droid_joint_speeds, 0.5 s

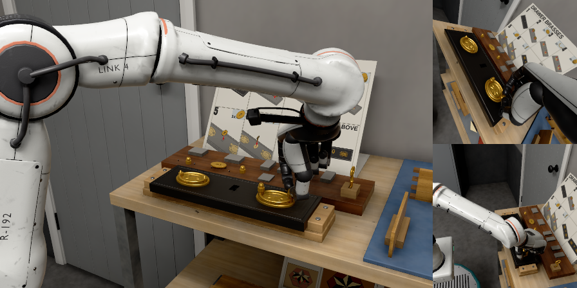R joints 36 8 97 16 76 -102, 564 -203 62, 0 0 -100, 85 52 0, 0, tips 22 52 155, 28 79 157, 9 63 102, -14 59 91, -30 57 82. Torso joints 308. Base. Camera -158 -458 471, 80 47 -37, 50 -87 -3

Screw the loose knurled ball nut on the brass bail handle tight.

[0.00, 0.00, 0.00, 0.00, 0.00, 0.00, 0.96, -0.003, -0.020, 0.005, -0.006, 0.019, 0.005, 0.000, 0.000, 0.000, 0.000, 0.000, 0.000, 0.000, 0.000, 0.000, 0.000, 0.000, 0.000, 0.000]
